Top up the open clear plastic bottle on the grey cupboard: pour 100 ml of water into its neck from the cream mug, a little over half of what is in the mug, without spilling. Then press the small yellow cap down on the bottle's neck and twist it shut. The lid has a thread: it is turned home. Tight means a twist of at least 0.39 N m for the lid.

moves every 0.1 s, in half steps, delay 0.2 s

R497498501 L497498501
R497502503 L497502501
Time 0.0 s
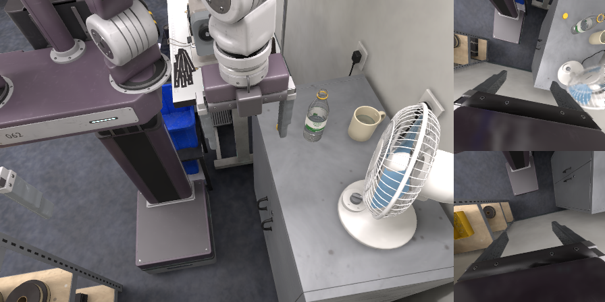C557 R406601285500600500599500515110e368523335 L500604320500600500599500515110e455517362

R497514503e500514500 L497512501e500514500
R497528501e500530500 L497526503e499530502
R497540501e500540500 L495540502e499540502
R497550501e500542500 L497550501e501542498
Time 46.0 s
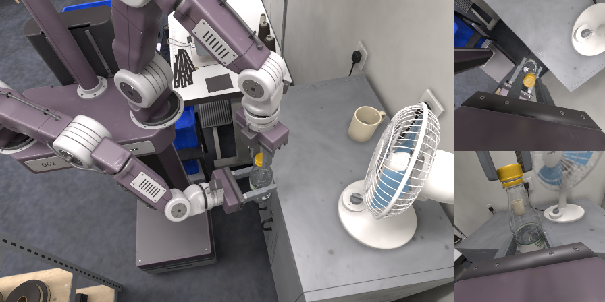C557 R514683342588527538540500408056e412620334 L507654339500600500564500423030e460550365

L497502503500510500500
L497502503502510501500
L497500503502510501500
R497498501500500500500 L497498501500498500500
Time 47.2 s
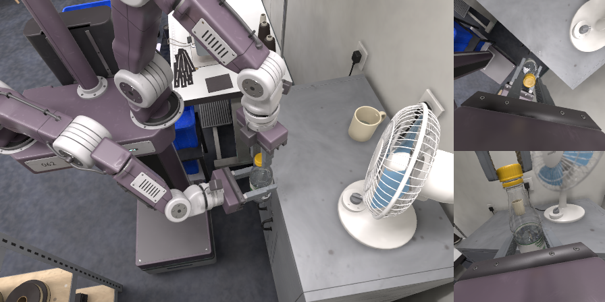C557 R514683342588527539540500408056e412620334 L507654339500600500560500420030e460550365

R497496501500500500500
L497494501
hold
hold
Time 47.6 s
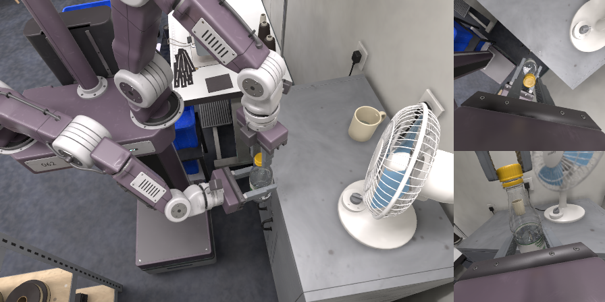C557 R514683342588527539541500409056e412619334 L507654339500600500560500420030e460550365

hold
hold
hold
hold
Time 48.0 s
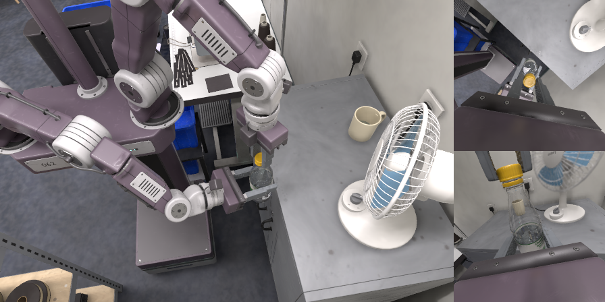C557 R514682342588527539541500409056e412619334 L507654339500600500560500420030e460550366

R497498501500500500540
R497498501500500500540
R497498501500500500540
R497498501500500500518
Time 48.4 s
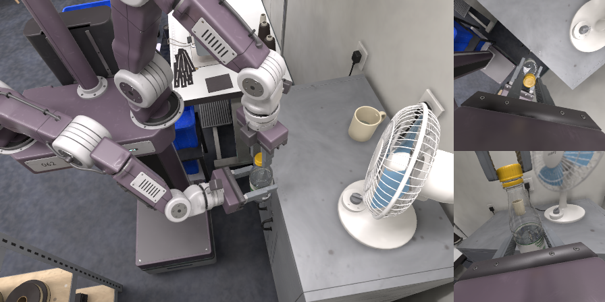C557 R514682342588527539541500409092e412620334 L507654339500600500560500420030e460550366

hold
hold
hold
L501496503
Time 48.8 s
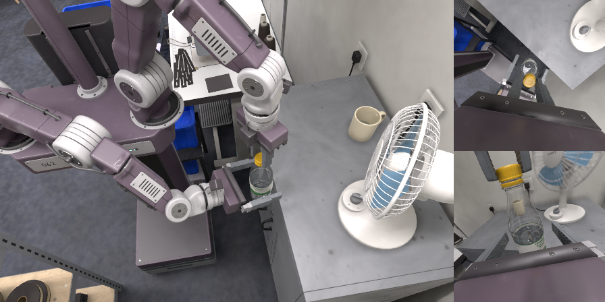C557 R514682342588527539541500409110e412620334 L507654339500600500560500420030e460550366

L510494508
L524492514
L544490520
L547484523
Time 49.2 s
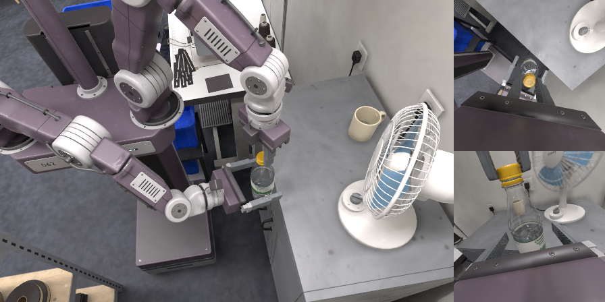C557 R514682342588527539541500409110e412620334 L509653340500600500560500420030e461550366

L538476524501498498500
L536476540501496498500
L545486565
L556496587
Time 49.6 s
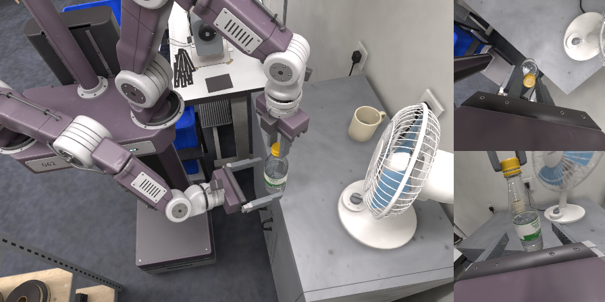C557 R514683342588527539541500409110e412620334 L520650347500600500561500421030e466552367

L560500593
L560500593
L559500590
L559500590
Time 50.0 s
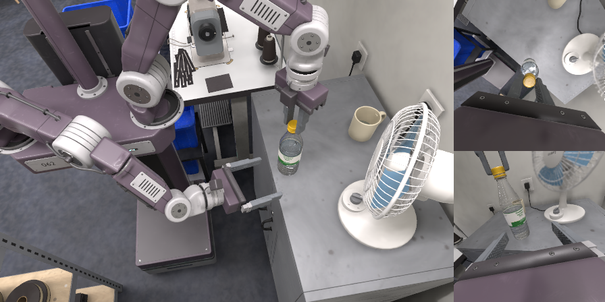C557 R514683342588527539541500409110e412620334 L532650365499600499562500421030e474555373

L559500590501498498500
L557504588
L553508584
L544510572
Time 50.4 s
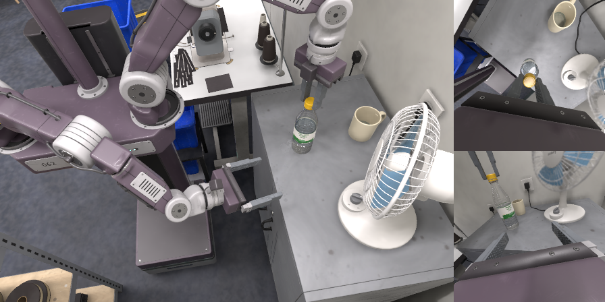C557 R514682342588527539541500409110e411619334 L545651384499600499563499422030e485562381

L536514555
L523520535
L509526514
L501526503
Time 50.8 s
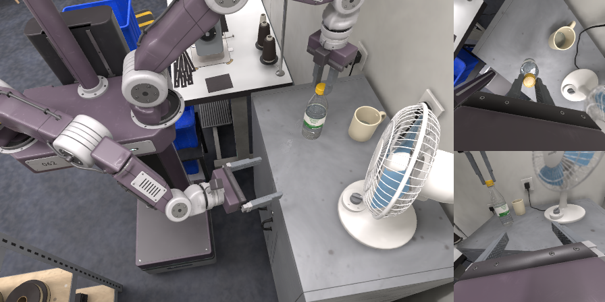C557 R514683342588527539541500409110e411619334 L554655397500600499562500422030e492570387

L498518499
L496508499
hold
hold
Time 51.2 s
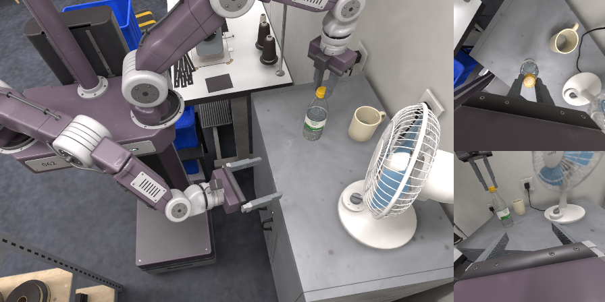C557 R514682342588527539541500409110e411619334 L554659397500600500562500422030e494572387

hold
L498500499500500500530
hold
hold
